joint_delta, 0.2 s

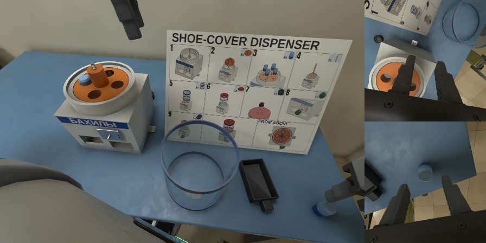R joints 104 66 -113 134 -93 78 60, 315 -233 95, 0 0 -100, 13 -99 0, 48. L joints 132 61 -97 117 -57 97 -3, 340 217 332, 8 -15 -98, -89 -46 0, 30. Torso joints 302. Base. Head 24 52. Camera 109 31 448, 56 25 -79, 41 -91 0

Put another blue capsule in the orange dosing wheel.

R489499495499486491502500 L500500500500500500499500
